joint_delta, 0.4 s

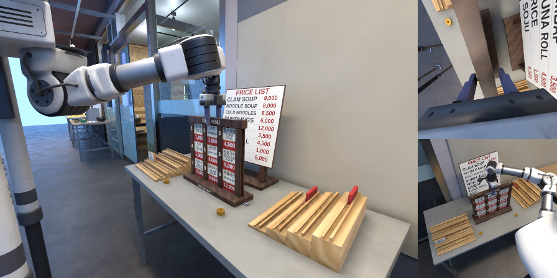R joints 45 102 -84 96 -78 94 -38, 762 42 306, 1 0 -100, 100 0 1, 48. Torso joints 656. Base. Camera 229 -631 391, 59 79 -18, 80 -60 -1

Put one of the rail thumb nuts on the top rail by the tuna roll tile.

R501509510496509509498500 B500500500
